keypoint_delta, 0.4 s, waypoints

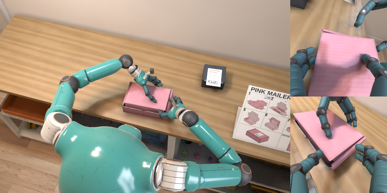R 57 1350 798, -40 63 66, 80 -11 59, 72, tips 0 -44 146, 12 45 146, -12 45 147. L 8 1371 895, 64 69 -35, -22 -27 -94, 105, tips 0 62 145, 12 -61 147, -12 -59 147. Base. Camera 1459, -3 84 54, 100 4 0

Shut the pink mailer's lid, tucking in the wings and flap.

R583454495489516447467515485t500498500i500500500m500500500 L503506485490530514497500528t500500500i500500500m500501500 B500500500
